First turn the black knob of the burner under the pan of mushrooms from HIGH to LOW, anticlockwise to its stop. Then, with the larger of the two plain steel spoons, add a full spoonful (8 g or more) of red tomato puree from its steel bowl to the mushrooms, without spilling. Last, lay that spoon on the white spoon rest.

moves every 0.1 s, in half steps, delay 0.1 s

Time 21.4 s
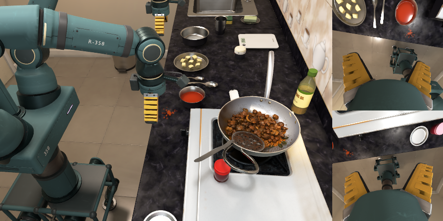C543 R483627388500600500489500401087e406553365 L486626507500600500489500401087e406551503

hold
R496500480500504500500 L499510488498506496500
R490500453500510500500 L499524470493516491500
R483500425500516500500 L498536450491522487500
R480500407500520500500 L498546436488526483500
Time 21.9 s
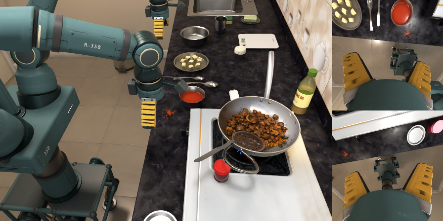C543 R482627381500600500484500401087e404552363 L486630503504600497481497402087e405551503

R479500401500522500500 L500552430488528479500
R479500399500524500500 L500556428488530477500
R479500401500524500500 L501558424488528475500
R479500399500522500500 L502562415488524475500
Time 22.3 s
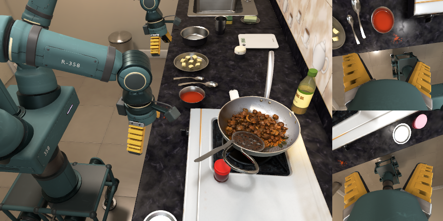C543 R477627360500600500467500406087e398550355 L486641487518597486460494409087e405551503

R479500399500522500500 L502564413488520475500
R479500399500522500500 L504566413488518473500
R479500401500522500500 L504568411487516471500
R480500407500520500500 L506568411487512471500
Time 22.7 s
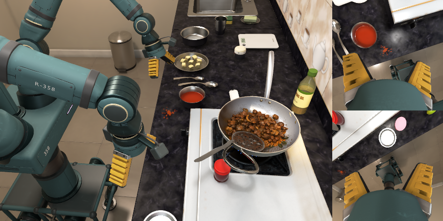C543 R472627338500600500452501412087e394550349 L487656468533591473445495416087e410554503

R483500421498518500500 L508568411490506473500
R486500439498514500500 L508566413490502473500
R490500461500510502500 L510564411490494473500
R497500484 L513562417490484475500
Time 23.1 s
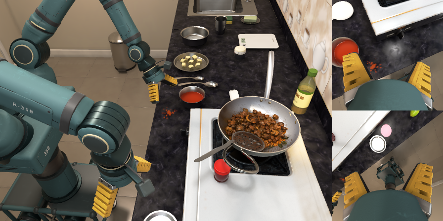C543 R469627322500600500441500419087e392551344 L488670449550579465442500419087e423561495

L515558422490476477500
L514550436492468481500
L513540449493464485500
L512534455493464487500
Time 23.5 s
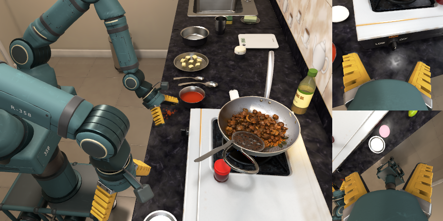C543 R469627321500600500440500420087e392551344 L491682433568568471459503409087e435570473

L513528461495466486500
L511524469495468488500
L508518475495474492500
L506512481497482494500
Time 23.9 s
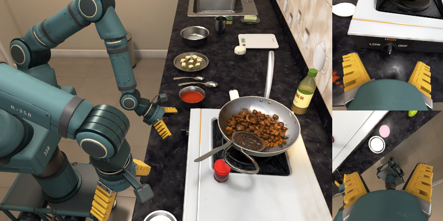C543 R469627321500600500441500420087e392551344 L494688425578560487483501402087e439578456

L503506492500490496500
L502504496
hold
hold
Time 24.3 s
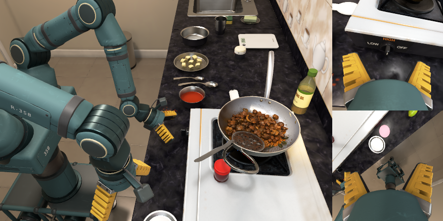C543 R469627321500600500441500420087e392551344 L495689423581559491489500401087e439581451

hold
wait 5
L508508503498498500460
L518516504498498500460
L524520502500500500460
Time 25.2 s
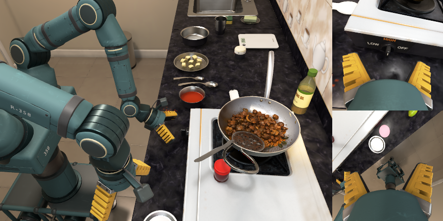C543 R468627321500600500441500420087e392551344 L496690424581559491490500401087e440581451

L524518498
L518514498
L514508499500500500460e507512505
L508504499500500500474
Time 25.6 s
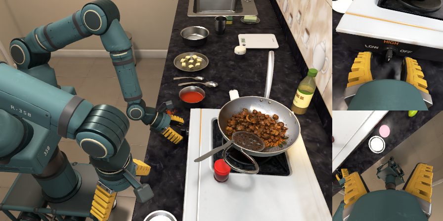C543 R469627321500600500441500420087e392551344 L500694424581559491489500401050e442586451

hold
hold
L500500500500500500465
L500500500
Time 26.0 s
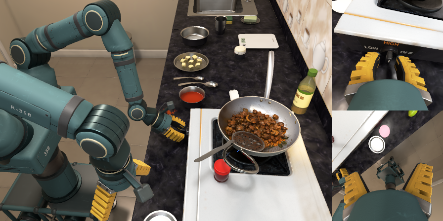C543 R469627321500600500441500420087e392552344 L501694424581559491489500401031e442587451

hold
hold
hold
hold
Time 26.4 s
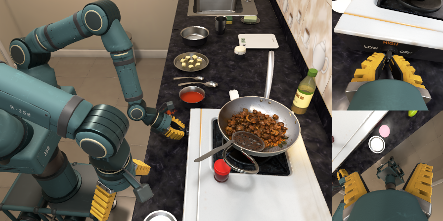C543 R468627321500600500441500420087e392552344 L501694423581559491489500401008e442587451

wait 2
L502502502498500500500
L502502502490500501500
L502502502480500504500
L502502504472500504500
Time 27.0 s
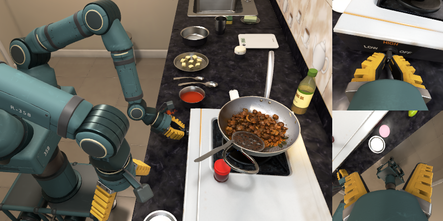C543 R468627321500600500441500420087e392552344 L501694423580558489489497401008e443587453

L502502504466498505500
L502502504462498505500
L502502504460498504500
L502502504460498504500
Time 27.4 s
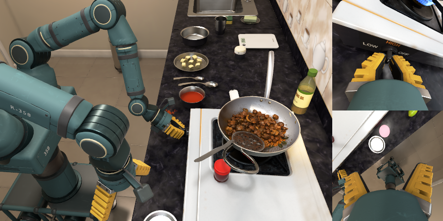C543 R468627321500600500441500420087e392552344 L501694424579557476489474404008e446589466

L502502504460500506500
L502502504460500506500
L502504504460498506500
L502504502462498503500
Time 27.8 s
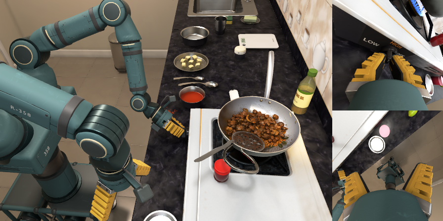C543 R468627321500600500441500420087e392552344 L501694424577550459490446416008e448596482

L502504502460500504500
L502504502460500506500
L502504502460498506500
L502504502460498506500
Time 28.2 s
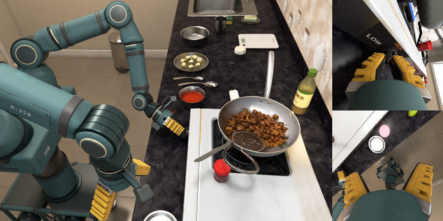C543 R468627321500600500441500420087e392552344 L501694424575538447492425435008e447606495

L502504502462500505500
L502504500460500506500
L502504500460498506500
R502500500 L502504500462498505500
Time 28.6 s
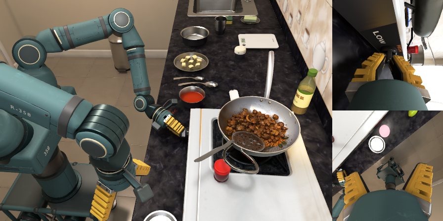C543 R468627321500600500441500420087e392552344 L501695424574524437495409459008e445619506

L502504500462498503500
L502502500466500503500
L502502500470500505500
L502502500476500504500
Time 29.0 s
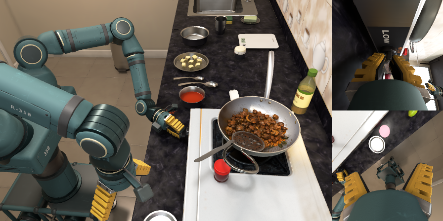C543 R469627321500600500441500420087e392552344 L501695425574509433498401484008e442631512

L502502500482498502500
L502502500488498503500
hold
hold
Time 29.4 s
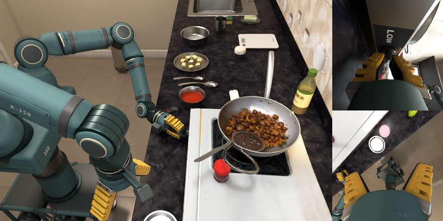C543 R469627321500600500441500420087e392552344 L501695425574502433499400496008e441636514

L500500500500500500500
hold
hold
hold
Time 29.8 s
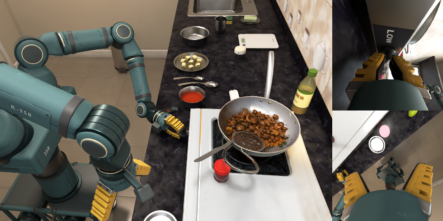C543 R469627321500600500441500420087e392552344 L501695425574502433499400496008e441635514

L502502500500500500522
L504502498
L504502500500498500500
L502502500
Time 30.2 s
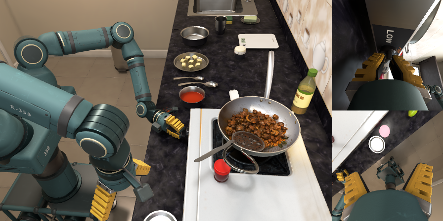C543 R468627321500600500441500420087e392552344 L501695425574503432499400495008e441635514

L498502504
L487498511
L466488527
L454478542
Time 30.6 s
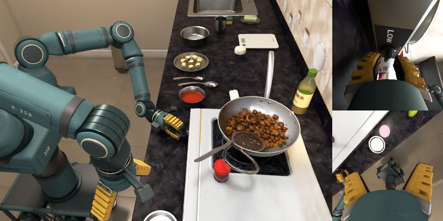C543 R469627321500600500441500420087e392552344 L499695426574503433499400495030e441635515

L464466564505496506500
L481458580511492511500
L493458579516490517500
L498464570520486522503
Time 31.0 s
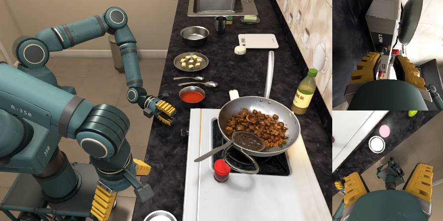C543 R469627321500600500441500420087e392552344 L492687441577511437506401490030e434623525

L502468562524484524500
L503472554524486524500
L502474550524486524500
L502476548526486522500
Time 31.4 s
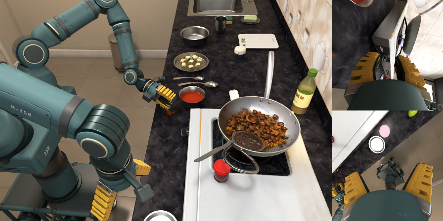C543 R469627321500600500441500420087e392552344 L492680455579535449525406475034e429601527

L502480550526486522500
L505480552528486524500
L505482552528488522500
L505484554530490519504
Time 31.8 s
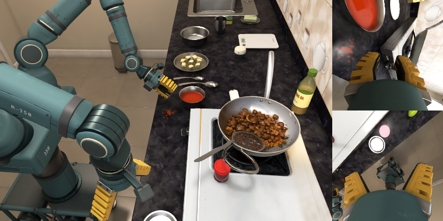C543 R469627321500600500441500420087e392552344 L493676466575557467543419460034e425581520

L507490560532494517500
L510494565531500515506
L512498569531508515500
L514500569531514515500
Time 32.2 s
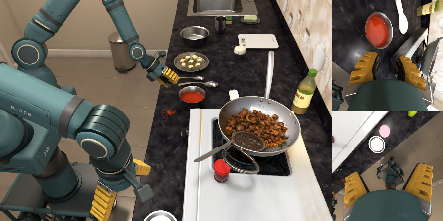C543 R469627321500600500441500420087e392552344 L494674479568571483553436444042e422568510

L516502565529520515500
L517504561526522516500
L517506555522524516500
L518508549520526516500
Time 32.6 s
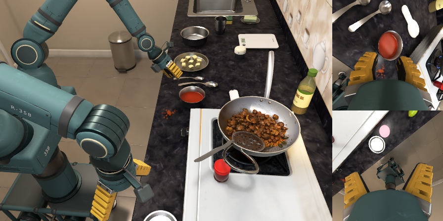C543 R469627321500600500441500420087e392552344 L498674493557581489549455425042e421566507

L518510545520528516503
L520510538518528516500
L520510538516528517500
L519512536514528517500
